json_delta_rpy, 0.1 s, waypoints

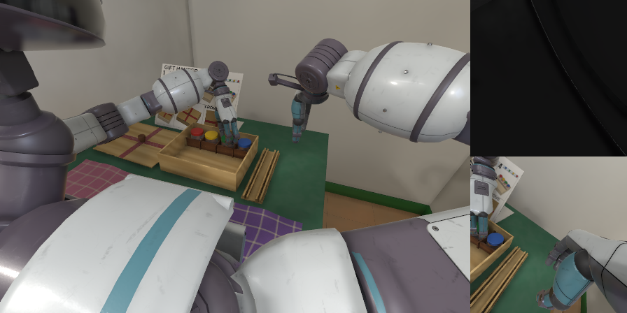R 669 -280 1021, 0 0 -100, 100 -1 0, 56, tips 22 20 154, 30 96 155, 6 96 155. L 782 -7 875, 0 -2 -100, 72 70 -2, 45, tips 22 -24 153, 30 -88 154, 6 -91 154. Base. Camera 28 -269 1376, 77 23 -60, 29 -96 1

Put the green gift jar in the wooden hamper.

{"right": {"position": {"x": 0.2, "y": 0.4, "z": -0.4}, "thumb": {"thumb_x": -0.1, "thumb_y": 0.4, "thumb_z": 0.0}, "index": {"index_x": 0.0, "index_y": -0.1, "index_z": 0.0}, "middle": {"middle_x": 0.0, "middle_y": 0.1, "middle_z": 0.0}}, "left": {"position": {"x": 0.0, "y": 0.0, "z": 0.1}, "grip": 0.26, "thumb": {"thumb_x": 0.0, "thumb_y": -4.5, "thumb_z": -0.5}, "index": {"index_x": 0.0, "index_y": 3.0, "index_z": -0.5}, "middle": {"middle_x": 0.0, "middle_y": 2.0, "middle_z": -0.5}}, "base": {"forward": -0.1, "left": 0.1, "turn_left": 0.0}}
